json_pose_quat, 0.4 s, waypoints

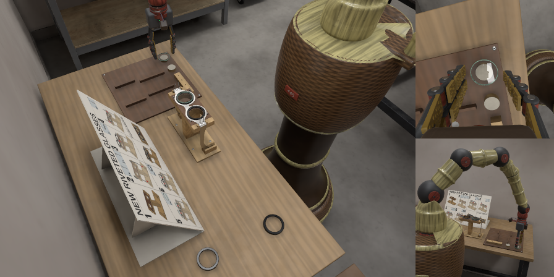R 424 -497 49, 1 0 -100, -97 24 -1, 62. Base. Camera 860 465 858, -34 -49 -80, -83 56 1
{"arm": {"position": [0.424, -0.497, 0.049], "rotation": [0.001, -0.616, 0.787, -0.003], "gripper": 0.062}, "base": [0.000, 0.000, 0.000]}

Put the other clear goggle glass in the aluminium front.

{"arm": {"position": [0.424, -0.497, 0.035], "rotation": [0.001, -0.617, 0.787, -0.004]}}
